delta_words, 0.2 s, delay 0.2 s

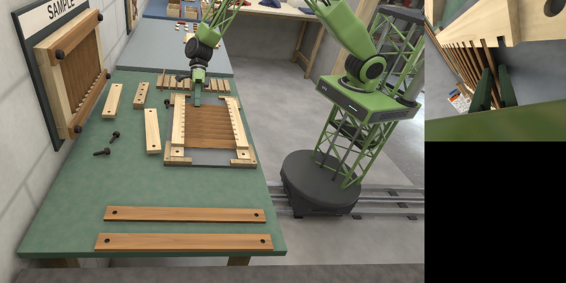R -3 541 928, 5 71 -70, -5 71 71, 15. Base. Camera 564, 6 60 80, 99 -11 0

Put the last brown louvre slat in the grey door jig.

R left 4 up 26 away 21 ccw 2 tipleft 1 open 3 B500500500
